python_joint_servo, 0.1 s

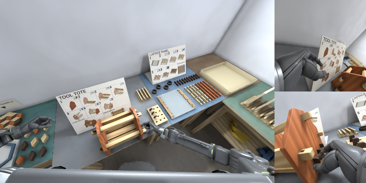R joints 17 41 -72 87 5 17 94, 355 -27 54, -19 87 -46, 96 26 9, 14, tips 11 19 105, 13 55 105, 5 36 59, -8 34 52, -18 33 47. L joints -24 83 -29 66 16 70 125, 331 485 200, 7 -94 -32, -99 -11 9, 8, tips 12 -25 105, 13 -53 105, 5 -36 62, -8 -33 56, -18 -33 50. Torso joints 923. Base. Camera 128 4 737, 63 1 -78, 2 -100 0
right.servo_j([0.290, 0.712, -1.259, 1.516, 0.083, 0.296, 1.639])
right.gripper.move(0.014)
right.move_thumb(0.011, 0.019, 0.105)
right.move_index(0.013, 0.055, 0.105)
right.move_middle(0.005, 0.036, 0.059)
right.move_ring(-0.008, 0.034, 0.052)
right.move_little(-0.018, 0.033, 0.047)
left.servo_j([-0.413, 1.440, -0.502, 1.146, 0.271, 1.213, 2.176])
left.gripper.move(0.008)
left.move_thumb(0.012, -0.025, 0.105)
left.move_index(0.013, -0.053, 0.105)
left.move_middle(0.005, -0.036, 0.062)
left.move_ring(-0.008, -0.033, 0.056)
left.move_little(-0.018, -0.033, 0.050)
torso.move(0.923)
base.move(0.000, 0.000, 0.000)

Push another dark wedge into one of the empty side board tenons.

right.servo_j([0.352, 0.804, -1.295, 1.596, 0.097, 0.284, 1.699])
right.gripper.move(0.009)
right.move_thumb(0.012, 0.024, 0.105)
right.move_index(0.013, 0.054, 0.105)
right.move_middle(0.005, 0.036, 0.060)
right.move_ring(-0.008, 0.034, 0.053)
right.move_little(-0.018, 0.033, 0.048)
left.servo_j([-0.413, 1.440, -0.502, 1.147, 0.271, 1.212, 2.176])
left.gripper.move(0.007)
left.move_thumb(0.012, -0.025, 0.104)
left.move_ring(-0.008, -0.033, 0.055)
